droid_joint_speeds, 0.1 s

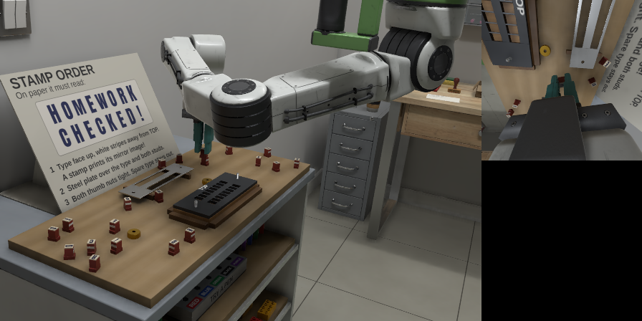R joints -60 76 84 105 -78 -99 -149, 763 47 89, 0 0 -100, 96 27 0, 13. Torso joints 374. Base. Camera 184 1010 487, 41 -84 -35, -88 -47 7

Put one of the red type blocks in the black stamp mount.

[-0.63, 0.03, 0.08, 0.54, -0.10, -0.01, 0.65, 1.00, 0.013, 0.000, 0.000, 0.00]
